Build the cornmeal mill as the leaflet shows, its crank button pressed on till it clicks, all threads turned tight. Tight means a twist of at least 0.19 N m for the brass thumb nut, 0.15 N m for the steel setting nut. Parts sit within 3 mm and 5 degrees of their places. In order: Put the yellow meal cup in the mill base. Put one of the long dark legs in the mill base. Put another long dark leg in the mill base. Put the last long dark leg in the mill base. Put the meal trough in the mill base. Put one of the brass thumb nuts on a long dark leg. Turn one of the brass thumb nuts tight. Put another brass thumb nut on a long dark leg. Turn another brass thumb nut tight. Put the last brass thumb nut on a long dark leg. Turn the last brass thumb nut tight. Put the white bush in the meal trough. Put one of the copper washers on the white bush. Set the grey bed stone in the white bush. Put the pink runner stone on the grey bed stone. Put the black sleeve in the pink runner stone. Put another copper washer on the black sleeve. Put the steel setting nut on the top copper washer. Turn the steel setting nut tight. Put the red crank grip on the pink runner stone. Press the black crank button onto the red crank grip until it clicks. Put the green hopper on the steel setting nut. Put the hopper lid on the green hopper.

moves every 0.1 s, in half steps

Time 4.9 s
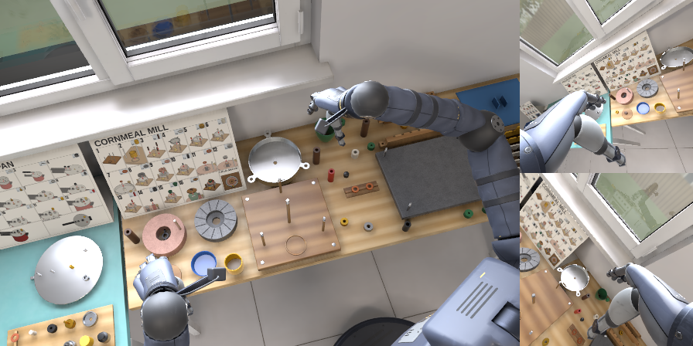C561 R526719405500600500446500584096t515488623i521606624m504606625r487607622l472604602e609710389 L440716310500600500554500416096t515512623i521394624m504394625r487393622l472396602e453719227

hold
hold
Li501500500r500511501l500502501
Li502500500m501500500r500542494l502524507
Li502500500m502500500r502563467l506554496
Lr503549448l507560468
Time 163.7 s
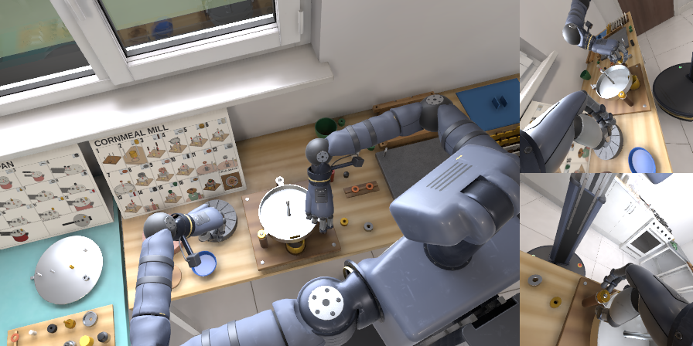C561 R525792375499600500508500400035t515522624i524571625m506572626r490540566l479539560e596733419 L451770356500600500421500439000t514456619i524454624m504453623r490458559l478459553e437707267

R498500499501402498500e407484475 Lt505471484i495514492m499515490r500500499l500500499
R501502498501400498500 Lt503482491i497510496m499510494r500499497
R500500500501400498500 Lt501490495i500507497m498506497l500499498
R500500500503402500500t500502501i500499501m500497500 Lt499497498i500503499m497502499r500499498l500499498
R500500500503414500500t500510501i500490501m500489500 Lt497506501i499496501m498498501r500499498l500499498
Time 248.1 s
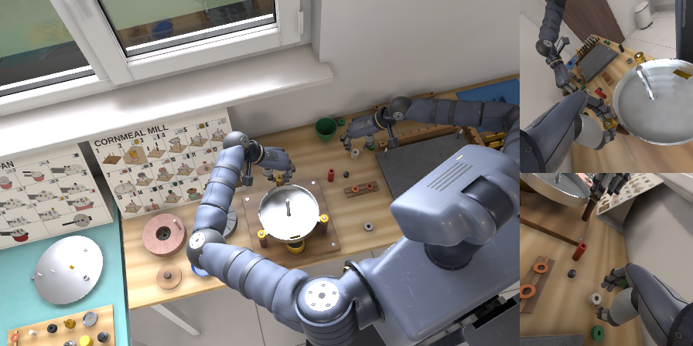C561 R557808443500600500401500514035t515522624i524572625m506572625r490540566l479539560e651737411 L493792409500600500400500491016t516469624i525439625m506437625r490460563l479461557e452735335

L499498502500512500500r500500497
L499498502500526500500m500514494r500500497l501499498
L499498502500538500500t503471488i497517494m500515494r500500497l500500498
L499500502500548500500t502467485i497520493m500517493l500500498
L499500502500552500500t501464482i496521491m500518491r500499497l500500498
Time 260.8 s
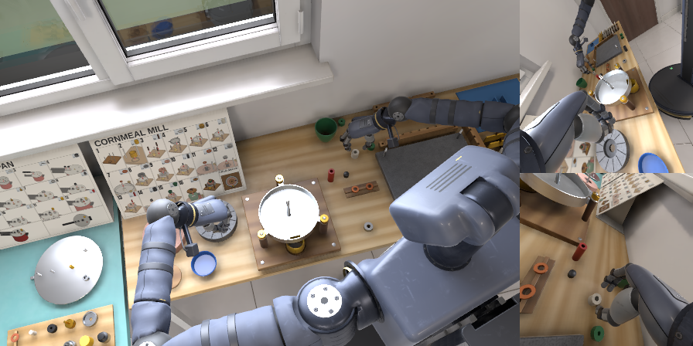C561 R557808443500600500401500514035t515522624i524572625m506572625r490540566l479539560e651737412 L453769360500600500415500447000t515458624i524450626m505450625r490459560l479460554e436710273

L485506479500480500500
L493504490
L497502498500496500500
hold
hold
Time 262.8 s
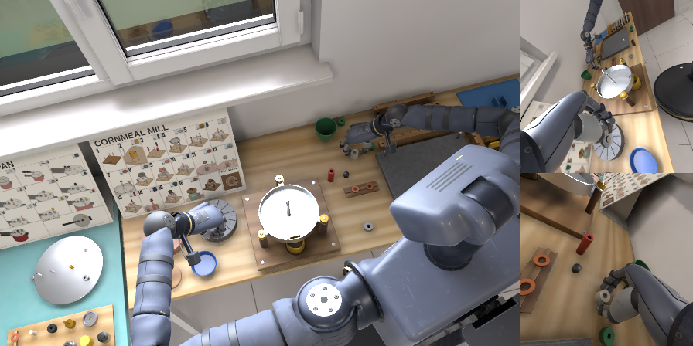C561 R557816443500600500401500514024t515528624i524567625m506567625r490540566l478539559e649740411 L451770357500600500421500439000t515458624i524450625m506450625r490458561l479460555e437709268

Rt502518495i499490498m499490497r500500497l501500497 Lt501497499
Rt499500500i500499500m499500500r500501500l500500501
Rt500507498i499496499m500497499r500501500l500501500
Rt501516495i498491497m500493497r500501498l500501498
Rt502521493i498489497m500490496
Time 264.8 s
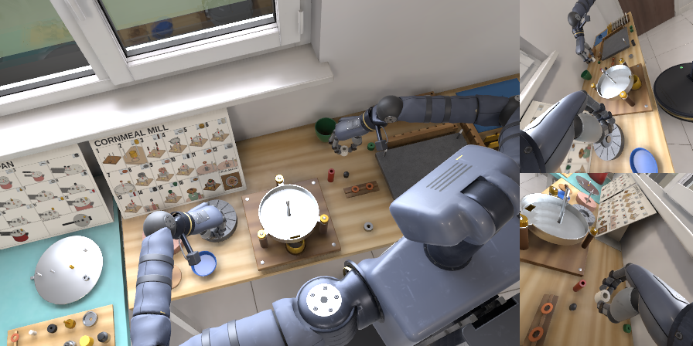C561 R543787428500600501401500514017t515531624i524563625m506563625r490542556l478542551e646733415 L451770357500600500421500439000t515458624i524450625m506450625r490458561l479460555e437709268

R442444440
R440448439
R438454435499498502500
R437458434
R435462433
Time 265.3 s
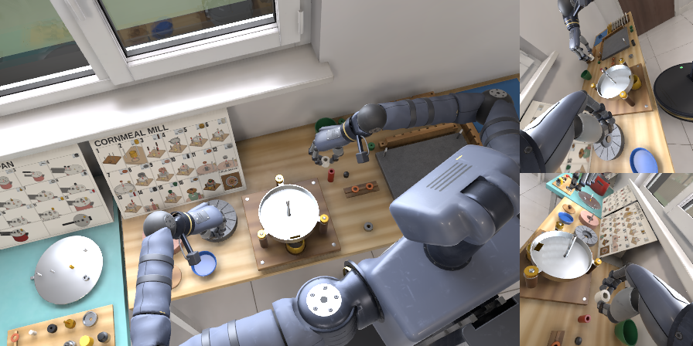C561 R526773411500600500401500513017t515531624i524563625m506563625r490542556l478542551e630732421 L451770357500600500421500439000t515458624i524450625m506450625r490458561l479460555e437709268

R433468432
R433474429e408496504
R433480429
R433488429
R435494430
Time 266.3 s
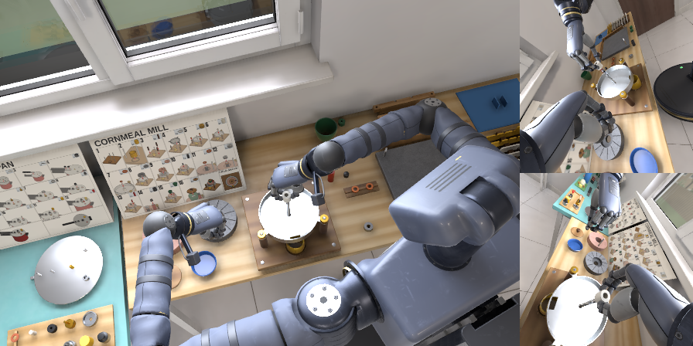C561 R499768383500600500401500513017t515531624i524563625m506563625r490542556l478542551e593734418 L450770357500600500421500439000t515458624i524450625m506450625r490458561l479460555e437709268

hold
R501504498
R501508498
R502514501
R502520501
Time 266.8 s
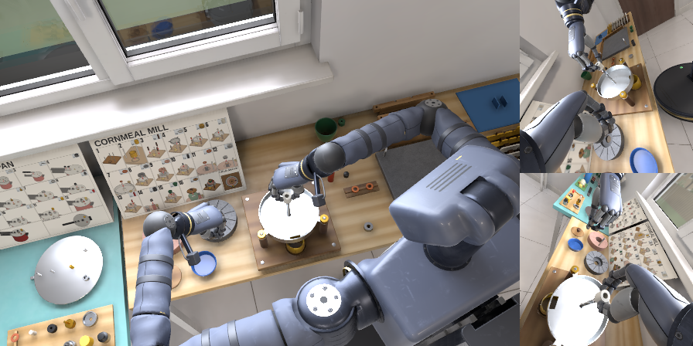C561 R499770383500600500401500513017t515531624i524563625m506563625r490542556l478542551e594735417 L450770357500600500421500439000t515458624i524450625m506450625r490458561l479460555e437709268

R502528501
R502538501
R500552500e508520493
R500562500
R503566500
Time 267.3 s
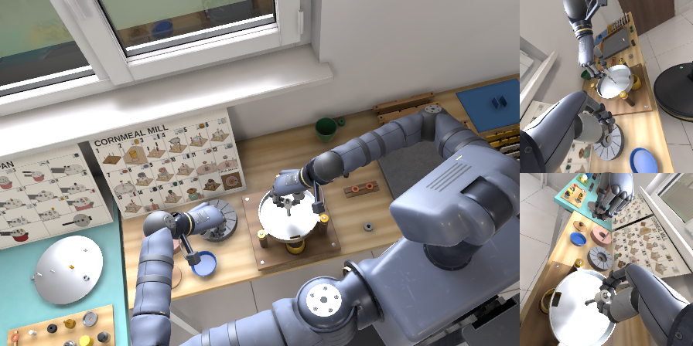C561 R499782383500600500401500513017t515531624i524563625m506563625r490542556l478542551e596741416 L450770357500600500421500439000t515458624i524450625m506450625r490458561l479460555e437709268

R503566500
R500560500
R501552498
R501534498
R500516500
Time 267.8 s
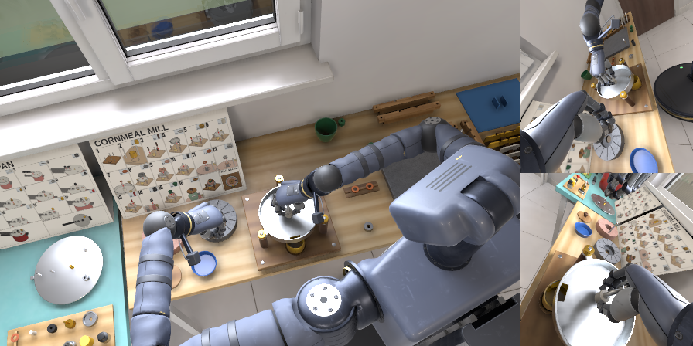C561 R499796383500600500401500513017t515531624i524563625m506563625r490542556l478542551e598748412 L450770357500600500421500439000t515458624i524450625m506450625r490458561l479460555e437709268

R500506500
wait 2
Rt501515496i498492498m500493498 L500500500
Rt500505498i499497499m500498499 Lt501503500i500496500m501496500r500501501l500500501
Rt500499500i500501500m500501500 Lt500513501i501487502m501485501r500500502l500500502
Rt500498500i500502500m500502500 Lt500519501i501481501m501479501l500500503
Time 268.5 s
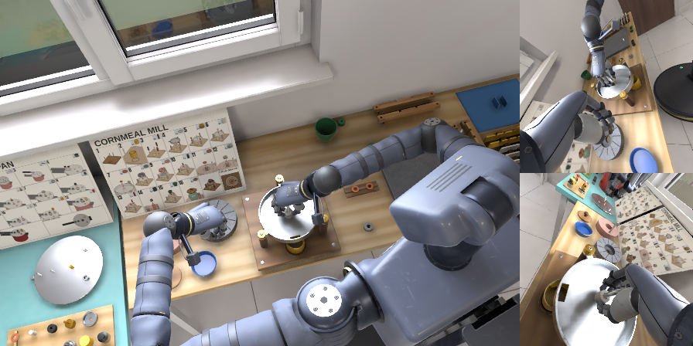C561 R499797383500600500401500513019t515530624i524564625m506564625r490542556l478542551e598748412 L450769357500600500421500439003t516462624i524445626m506445625r490459562l478460556e437709268

Rt500497500i500503500m500503500 Lt500517501i500483500m500483500r500500502l500500502
Rt500497500i500504500m500504500 Lt499509500r499500502l500500502
Rt500495500i500505500m500505500r500499502l501498502
Rr500498506l500499503 Lr500500502
Rt500497500r500500505l501498506 Lt500501500l501501501
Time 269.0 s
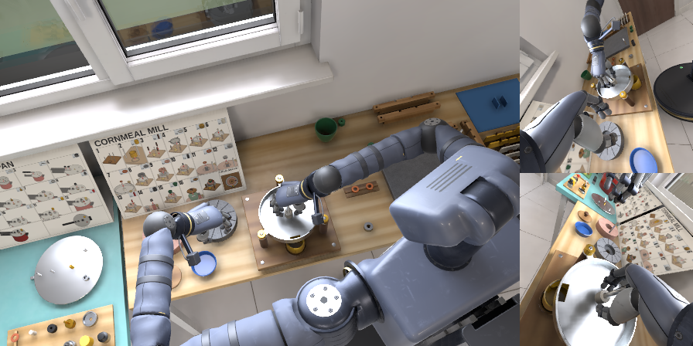C561 R499797383500600500401500513031t515524624i524570625m506570625r490541559l478540553e598748412 L450769357500600500421500439035t515478624i524428626m506428625r490459564l478460559e437709268

Rm500501500r500500503l500499504 Lr500501501
Rr500500502l500500503 Lr500501501
Rr500500502l500500502
R502500501r500500502
R502488501r500500502
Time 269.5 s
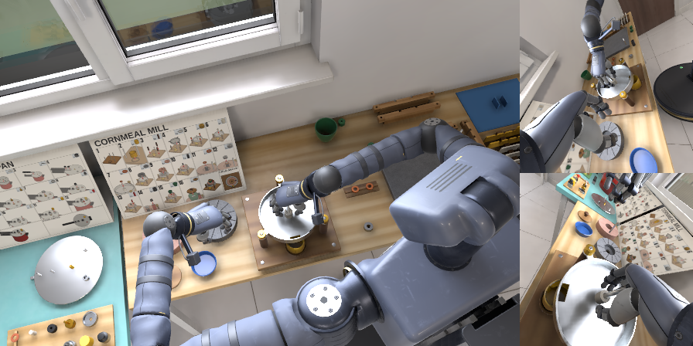C561 R499797383500600500401500513033t515523624i524571625m506571625r490541564l478540558e598748412 L450770357500600500421500439036t515479624i524428626m506428625r490460566l479461559e437709268

R502472501r500500502l501500501
R500450500e494472515
R500432500r500499501 L504498501
R500414500 L520490510500496500500
R502402501 L540482519500490500500
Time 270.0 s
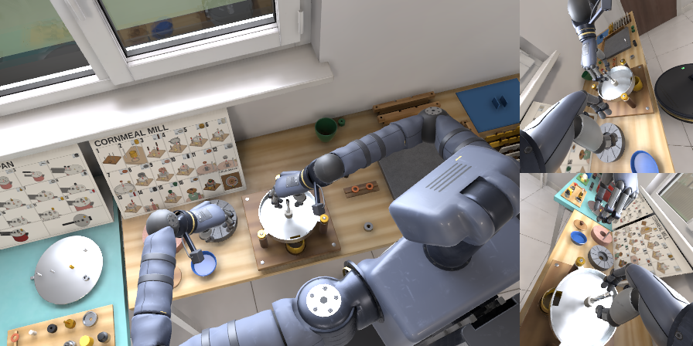C561 R499779383500600500401500513033t515523624i524571625m506571625r490540566l479539559e596741416 L453768359500600500422500437036t515479624i524428626m506428625r490460566l479461559e437709268

R514400508 L566476531500482500500
R531406515 L587474541500476500500
R550416524 L596478545500476500500
R562424533t500502500i500497500m500497500e554452527 L597486546500476500500e492500549
R572434537t500507501i500493501m500493501 L599494547500474500500e488500563
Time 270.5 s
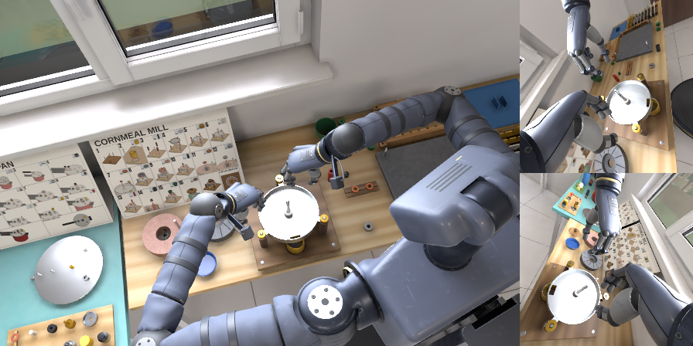C561 R511755389499600500401499513030t515524624i524569625m506569625r490540566l479539559e603728422 L477763370500600500437500422036t515479624i524428626m506428625r490460566l479461559e435709276

R577442541t500505500i499498500m500498500r500500499 L599500547500474500500e489506576
R581452542t500501500i500498500m500498500r500501500 L599506545501474498500
R584458544t500504500i500495500m500495500r500500501 L596510545503474500500
R586462545t500503500i500495500m500495500r500500501 L596516545500474500500
R589466545t500504500i500496500m500496500 L596522545500474500500
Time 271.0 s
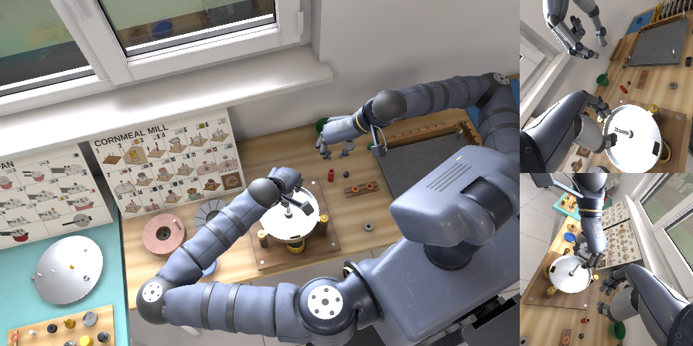C561 R534743400499600500401499513017t515531624i524562626m506562625r490540566l479540559e627721424 L504766382500600500457500410036t515479624i524428626m506428625r490460566l479461559e434713302

R590472546t500506499i499496499m500497499r500500499 L596528545500474500500
R590476546t501514496i499492498m499493497r500500497l500500498 L594530544501476498500e544542619
R590480546t500502499i500499499m500498499r500500499l500499500 L590536543503476500500e556544613
R590486546t500495501i501503501m500502501r500500501 L588542542502474501500
R592490547 L587546541500474500500
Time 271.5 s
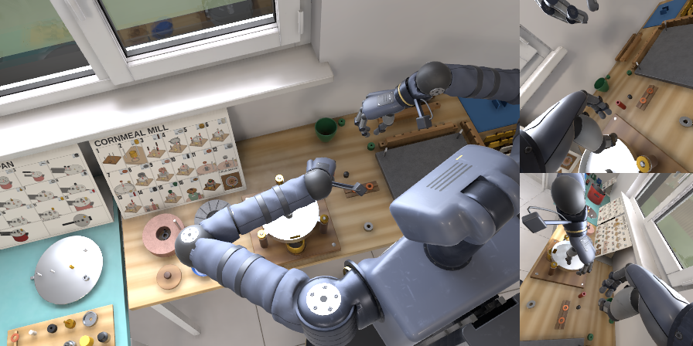C561 R559738413499600500401499513010t515535623i524560625m506560625r490540566l479539559e656716415 L529776394500600500480500402036t515479624i524428626m506428625r490460566l479461559e448726334

R592494547l500500501 L585552540500474500500
R592502547t500499501 L583556538502476501500e587552574
R589506545m500501500 L580560536502476501500e591550562
R573508536 L576566535500474500500e592554547
R550510527 L571572535500474500500e593554535
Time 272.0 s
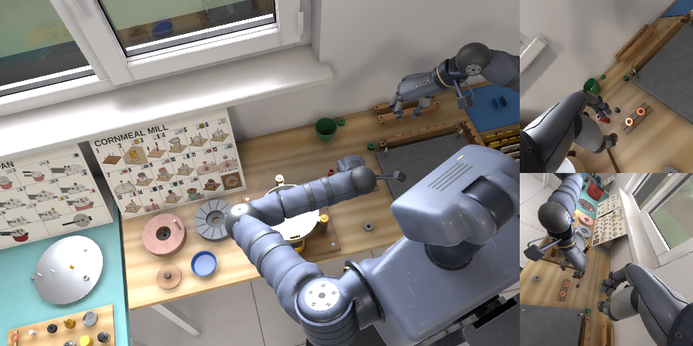C561 R582739424499600500401499513014t515532625i524561626m506561625r490540566l479539560e677711399 L552793405500600499504499400036t515479624i524428626m506428625r490460566l479461559e472741353

R525508513 L567576534502476501500e593550525
L562576530502478501500
L548564523501480498500e574550500
R498500499 L532548514501486498500e554548487
L514526505e529530487
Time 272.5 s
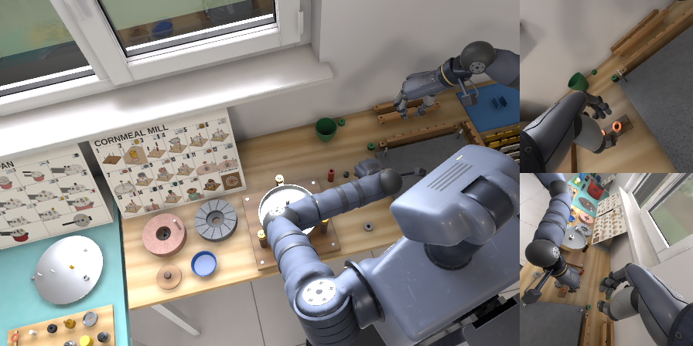C561 R584739425500600500401500513014t515532625i524561626m506562625r490540566l479539560e679710396 L565809411500600500521500402036t515479624i524428626m506428625r490460566l479461559e494754355

L502508501502498501500
hold
hold
L498510499
L498518499e503518485
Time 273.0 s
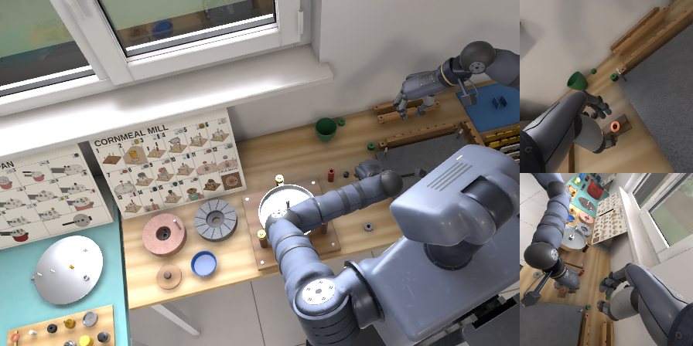C561 R584739425500600500401500513014t515532625i524561626m506562625r490540566l479539560e679710396 L565811411500600500521501402036t515479624i524428626m506428625r490460566l479461559e496756354

L498528499498500499500e508532476
L498534499e510536473
L498526499e509528477
L498514499e507518483
L499506502
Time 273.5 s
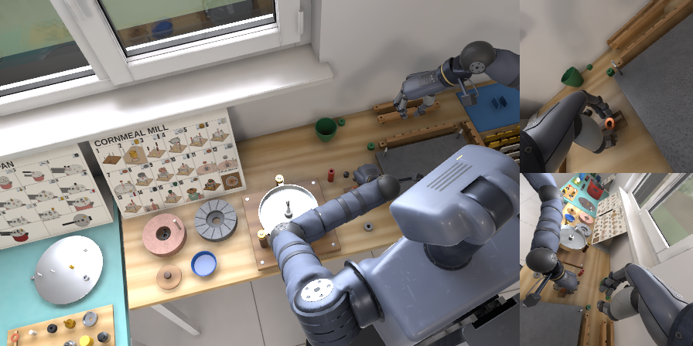C561 R584739425500600500401500513014t515532625i524561626m506562625r490540566l479539560e679710396 L565817411500600500521500402036t515479624i524428626m506428625r490460566l479461559e498763348

L500504500
hold
Lt500495500i500506500m500504500
Li500507500m500505500
Lt500495500i500507500m500505500
Lt500495500m500505500
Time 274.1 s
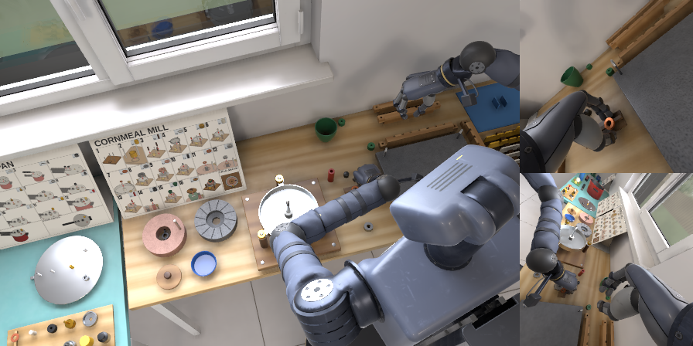C561 R584739425500600500401500513014t515532625i524561626m506562625r490540566l479539560e679710396 L565817411500600500521500402026t515474624i524434626m506433625r490460566l479461559e498764348

Lt500498500i500502499m500501500
Lt500495499i500504499m500503499r500500499
Lt501488497i499507498m500506498r500500497l500500498
Lt502483495i498511497m500508497
Lt501489497i499508498m500505498r500500497l501500497
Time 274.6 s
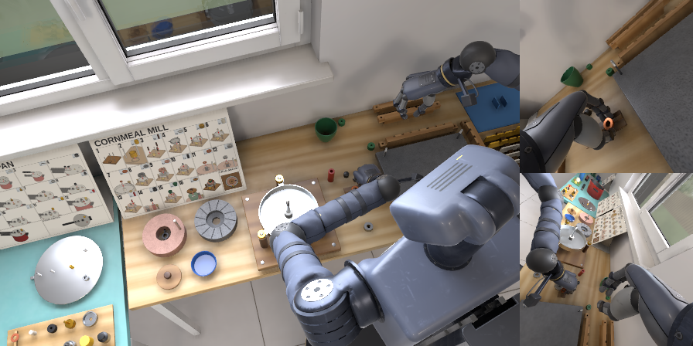C561 R584739425500600500401500513014t515532625i524561626m506562625r490540566l479539560e679710396 L565817411500600500521500402017t515469624i524438625m507437624r490460564l479461558e498763348

Lt501490497r500500497
Lt501492498i499506498m499503499r500500497l501499498
Lt501493499i499505499r500500497l500500498
Lt501495499i499504499m500502500l500500498
L500496500t501496499m500501500r500499498l500500498
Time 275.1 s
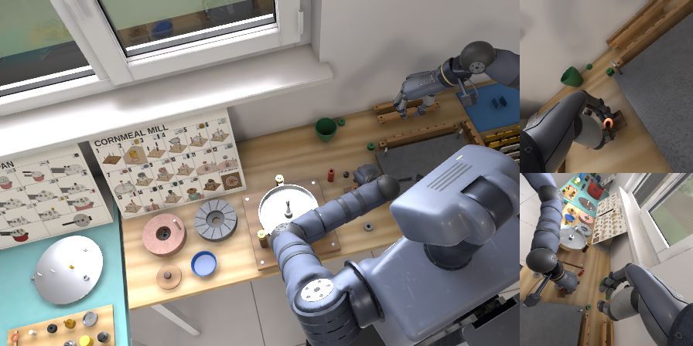C561 R584739425500600500401500513014t515532625i524561626m506562625r490540566l479539560e679710396 L565817411500600500521500402017t515470624i524439625m506437625r490460560l479460554e498763348

L498486499t501497499i499503499m501500500l500499499
L498472499t501497499
L491454496500508500500t501498499i500502499r500499501l500500501
L480438490500516500500i500502500r500500502l500500502
L466424485500522500500t501497500m499500500
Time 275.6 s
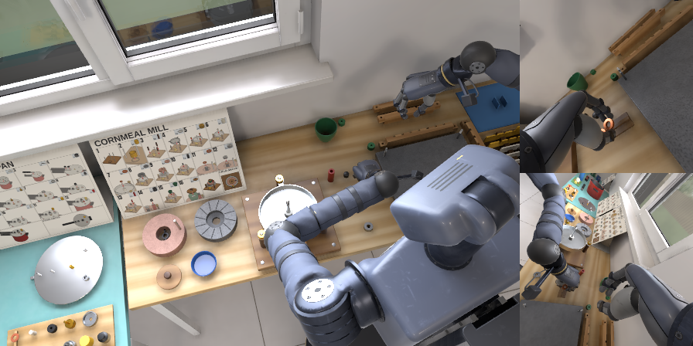C561 R584739425500600500401500513014t515532625i524561626m506562625r490540566l479539560e679710396 L563807410500600500515500401019t515471624i524438625m507437625r490459560l478460554e493761349

L457416481500526500500t501493499i499504499m499502500e428458504
L446416478500528500500t501491498i499505498m499503499r499499498l500499498
L440420476499528502500t501493498m500503499
L434426472497528500500t501495499i499504499m500502499
L429432468498530499500t501497500m500501500l501501500
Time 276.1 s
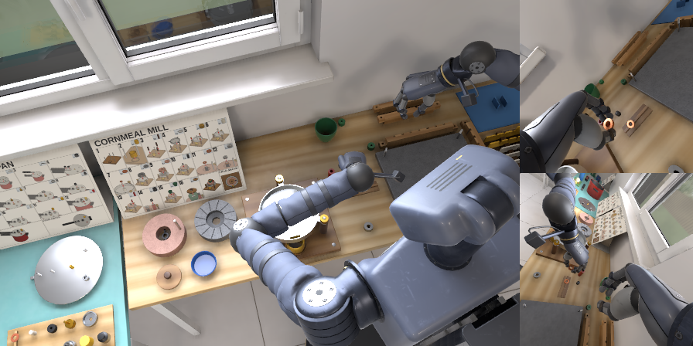C561 R584739425500600500401500513014t515532625i524561626m506562625r490540566l479539560e679710396 L548786404500600500490500401017t515470624i524439625m506437625r490458558l478459553e472749346

L423440466500530500500t501497500r500501502l501501501e410446454
L419446466500528500500t501498499i500503499l501501502
L414454465498526499500m501500500r500501503l500501502
L413460464498528499500l500500502
L411470462498528499500t500498500r500500502l500500502
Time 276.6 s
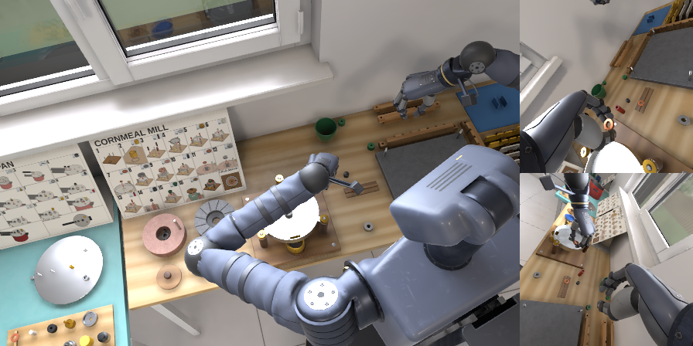C561 R584739425500600500401500513014t515532625i524561626m506562625r490540566l479539560e679710396 L526772394500600500463500407018t515472624i524439625m507437625r490459561l478460556e449736329

L408478460500528500500t500496500
L406492459500528500500t501494499m499501499l501500500
L409502461498526499500t501496499r500500499
L428512470498522499500i499502500m500501500
L450516481500516500500t501498500r501500500
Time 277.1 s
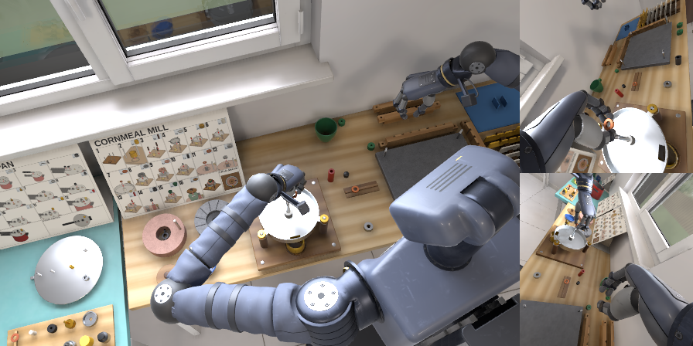C561 R583739425500600500401500513014t515532625i524561626m506562625r490540566l479539560e679710396 L502770384501600500442501419018t515471624i524439626m506437625r490459562l479460556e437726303

L474512491r500500501
L492504497499502502500t500498500l500500501
L500500500m499500500
Lr500500501
L500502500l500500501
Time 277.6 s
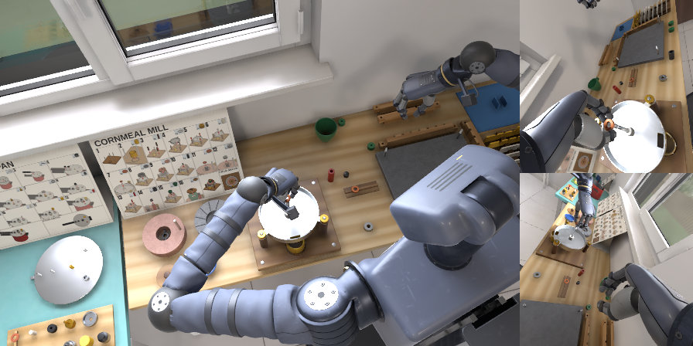C561 R584739425500600500401500513014t515532625i524561626m506562625r490540566l479539560e679710396 L499771383500600500439500421019t515472625i524439626m506437625r490459563l479460557e436726300

L501504498m501500500r500500501
L503508500
L503514500t501498499
L501520498
L501532498i500501500
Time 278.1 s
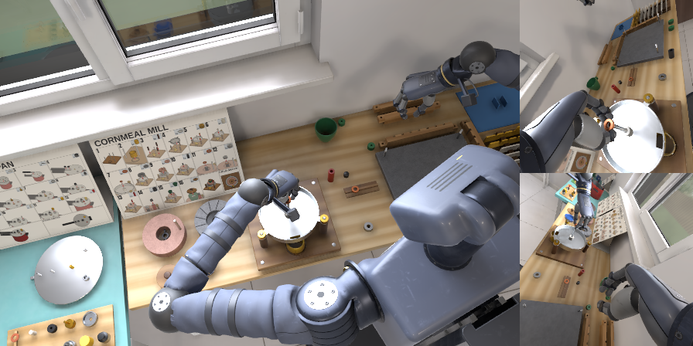C561 R584739425500600500401500513014t515532625i524561626m506562625r490540566l479539560e679710396 L499775383500600500439500421019t515472624i524439626m507437625r490459564l478460558e437727300

L500544500e503510500
L500554500t500499500i500498500r500501501
L498562499
L501562498i500499499
L500554500i500499500
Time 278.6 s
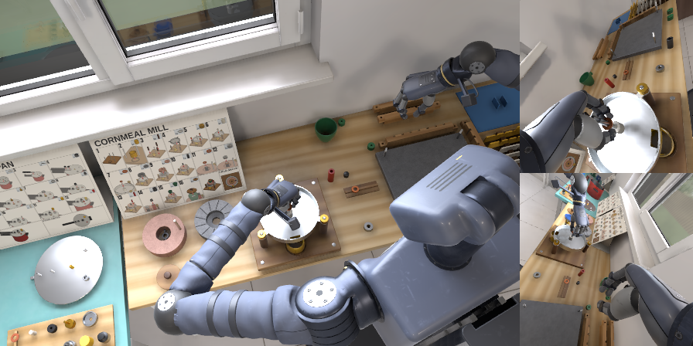C561 R584739425500600500401500513014t515532625i524561626m506562625r490540566l479539560e679710396 L499790383500600500439500421018t515470624i524438625m507437625r490460565l478460558e438732299

L500534500i500499500
L500518500t500498500
Lr500499499
Li500505500l501500499
Lr500499498
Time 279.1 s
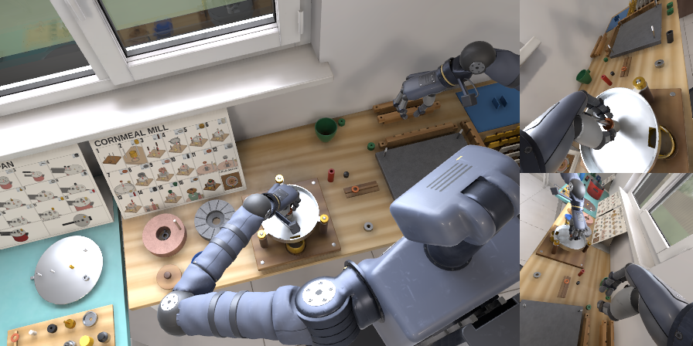C561 R584739425500600500401500513014t515532625i524561626m506562625r490540566l479539560e679710396 L499794383500600500439500421018t515470624i524438626m507437625r490459564l479460558e439734299

Li500504500r500500499
Lt500499500i500502500
Lt500499500i500500499
Lt500501500i500499500m500499500r500500501
Lt500502500i500497500m500497500
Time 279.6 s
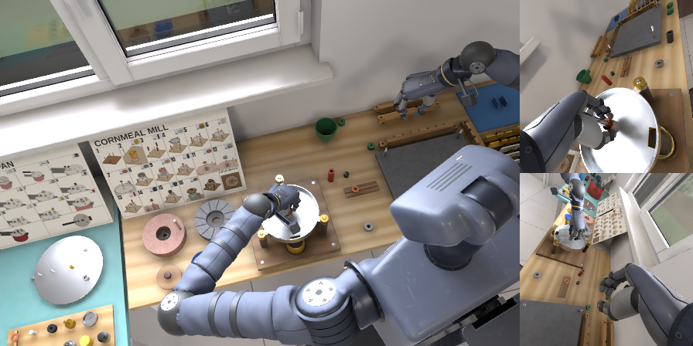C561 R584739425500600500401500513014t515532625i524561626m506562625r490540566l479539560e679710396 L499794383500600500439500421020t515472625i524438626m507436625r490459564l479460557e439734299

Lt500503500i499496500m500496500
Lt500504500i499495500m500495500
Lt500505500i500492500m500494500r500500501l500500501
Li500494499l500500502
Lr500500502
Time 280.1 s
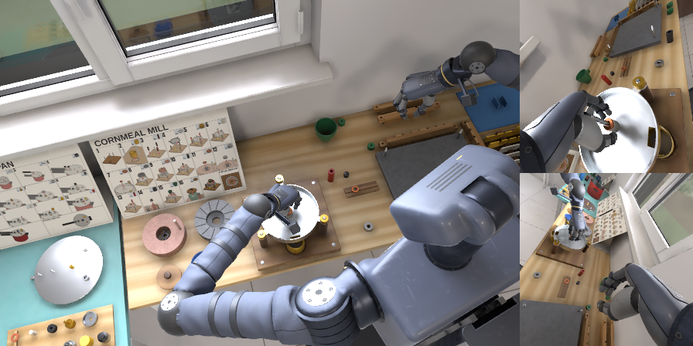C561 R584739425500600500401500513014t515532625i524561626m506562625r490540566l479539560e679710396 L499795383500600500439500421034t515477625i524429626m507429625r490459565l479460558e439734299

hold
L500498500l500501501
L500488500
L500472500
L500452500
L500436500
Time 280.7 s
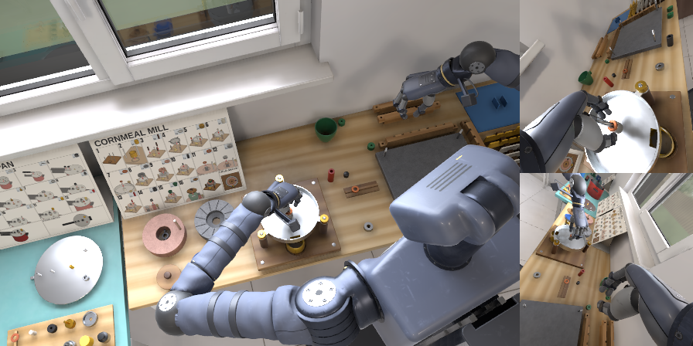C561 R584739425500600500401500513014t515532625i524561626m506562625r490540566l479539560e679710396 L499789383500600500439500421035t515478625i524428625m507428625r490459566l479461560e438732299

L500420500
L500410500
L500422500
L500444500
L500472500
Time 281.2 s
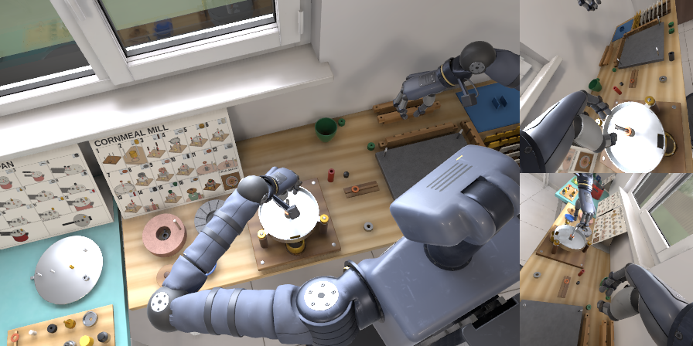C561 R584739425500600500401500513014t515532625i524561626m506562625r490540566l479539560e679710396 L499769383500600500439500421035t515478625i524428625m507428625r490459566l479461560e436725300

L500492500
hold
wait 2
Lt500504500i500495501m499504498
Lt500514501i498484502m498517487
Lt500525500i494474500m499526469
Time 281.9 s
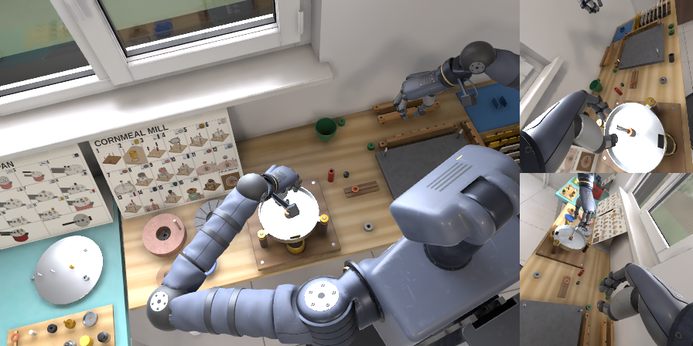C561 R584739425500600500401500513014t515532625i524561626m506562625r490540566l479539560e679710396 L499767383500600500439500421040t515483625i523421627m505436621r490459566l479461560e436724300

Lt500528498i493475498m500522461
Lt500521497i494483496m501509470
Lm501502481
hold
hold
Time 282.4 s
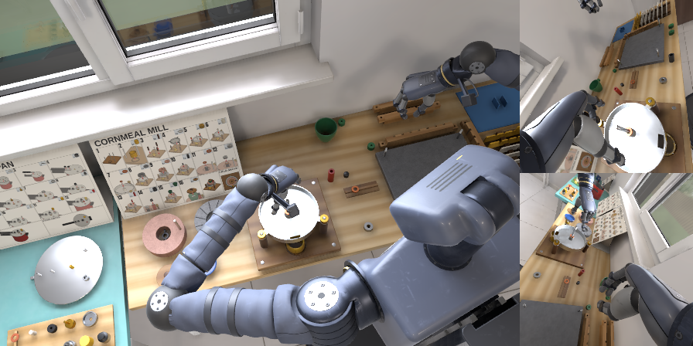C561 R584739425500600500401500513014t515532625i524561626m506562625r490540566l479539560e679710396 L499768383500600500439500421070t515512623i515398625m506457576r490459566l479461560e436724300

hold
Lm500500499
Rt500498500i500503500m500499500
Rt499488502i499515503m499492494
Rt500474502i498528502m499482474
Rt500467500i495533499m500485460
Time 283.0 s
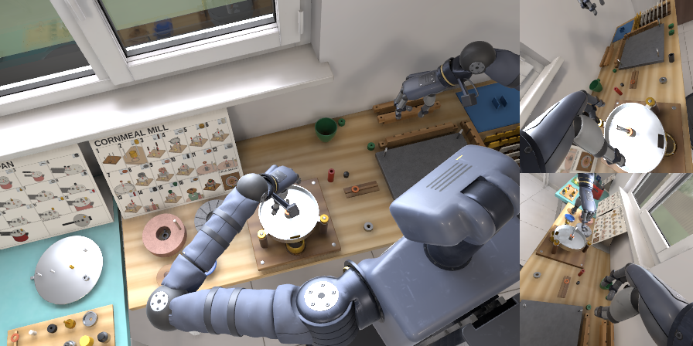C561 R584739425500600500401500513036t515514627i523583628m505546606r490540566l479539560e679710396 L499768383500600500439500421070t515512623i515399625m506457574r490459566l479461560e436724300

Rt501469497i492527496m501495462
Rt500480496i494517496m501500478
Rm500499491
Rt500496499m500499496
hold
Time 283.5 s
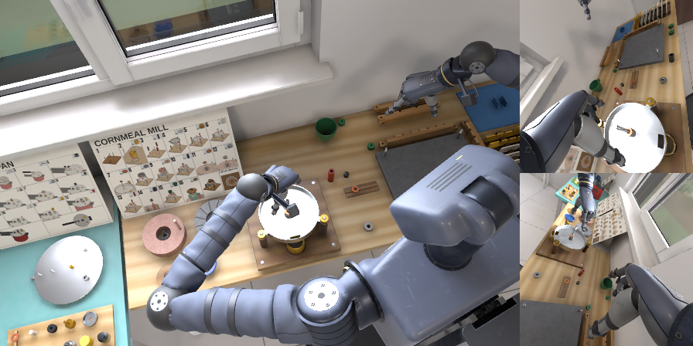C561 R584739425500600500401500513072t515488623i516606624m506544575r490540566l479539560e679710396 L499768383500600500439500421070t515512623i515399625m506457574r490459566l479461560e436724300

hold
hold
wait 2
L500496500t501489502i500504501
L500494500t501482501i500511500e497490500
L500492500t500484501
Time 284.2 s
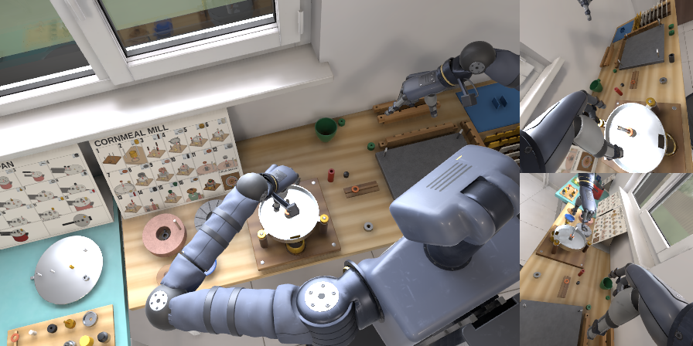C561 R584739425500600500401500513072t515488623i516606624m506544574r490540566l479539560e679710396 L499767383500600500439500421052t516499624i515408627m506457574r490459566l479461560e436723301

L501492498t500488500i500506499
L500492500t500488500i500509499
L500492500t500494500i500512500
L500492500t500496500i500505500
L500492500t500501500i500501500
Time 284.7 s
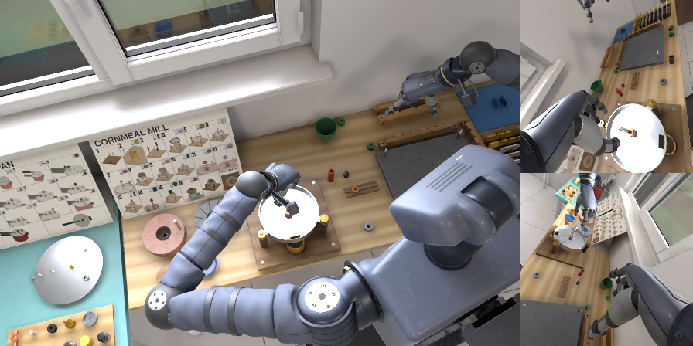C561 R584739425500600500401500513072t515488623i516606624m506544574r490540566l479539560e679710396 L499765383500600500439500421034t515487624i515419625m506457574r490459566l479461560e436722301

L500492500t500495500i500505500m500500499r500500499l500500499
L501492498t500499500i500503500m500499500r500501500l501500500
L501492498t500496500i500505500
L500492500t499500500i500499500m500500501
hold
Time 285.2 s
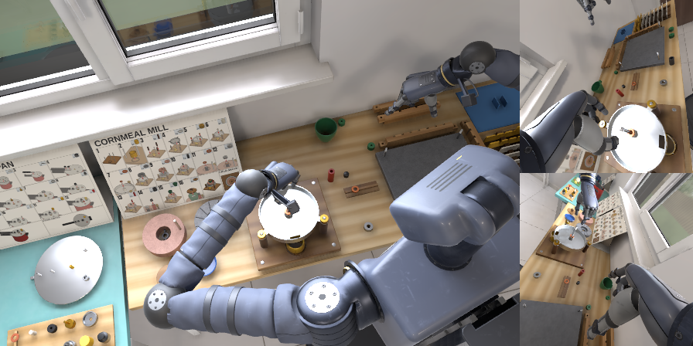C561 R584739425500600500401500513072t515488623i516606624m506544574r490540566l479539560e679710396 L499762383500600500439500421030t515484624i515423625m506456574r490460566l479461560e435722301

Lt500501500r500499500
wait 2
B500500502
B500500507
B500500515
B500500523
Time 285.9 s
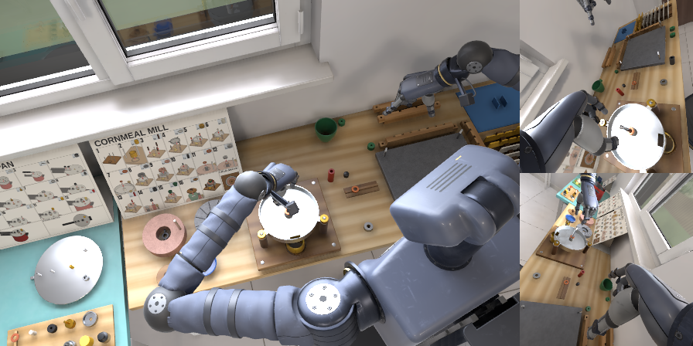C561 R581739426500600500401500511072t515488623i516606624m506544574r490540566l479539560e677710399 L498762381500600500441500419031t515485624i515422625m506456575r490460566l479461560e435721298

L497500498 B500500531
B500500538
R497500500 B500500545
B500500552
B500500558
